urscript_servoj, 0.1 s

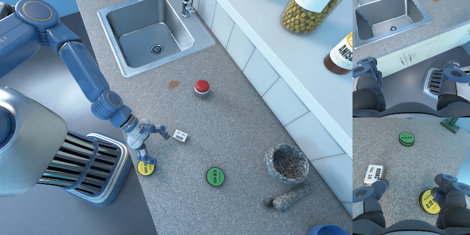R joints -4 98 -82 127 150 27 31, 178 -588 83, -20 -76 -62, -98 13 16, 80, tips 0 -52 116, 15 51 117, -15 51 118. L joints -6 34 -22 127 -95 -40 113, 437 96 193, 30 -68 -67, -91 -41 0, 115, tips 0 72 116, 15 -71 117, -15 -71 117. Torso joints 355. Camera 81 -710 674, 35 15 -92, 35 -94 -3
servoj([-0.0712, 1.7130, -1.4361, 2.2151, 2.6180, 0.4776, 0.5404]) # right
rq_move(77) # right
set_thumb([0.000, -0.052, 0.116]) # right
set_index([0.015, 0.051, 0.117]) # right
set_middle([-0.015, 0.051, 0.118]) # right
servoj([-0.1123, 0.6004, -0.3903, 2.2211, -1.6664, -0.6951, 1.9720]) # left
rq_move(0) # left
set_thumb([0.000, 0.072, 0.116]) # left
set_index([0.015, -0.071, 0.117]) # left
set_middle([-0.015, -0.071, 0.117]) # left
set_torso([0.355])

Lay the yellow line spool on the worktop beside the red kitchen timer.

servoj([-0.0793, 1.7488, -1.4066, 2.3094, 2.6813, 0.5312, 0.5601]) # right
rq_move(73) # right
set_thumb([0.000, -0.053, 0.116]) # right
set_index([0.015, 0.052, 0.117]) # right
set_middle([-0.015, 0.052, 0.118]) # right
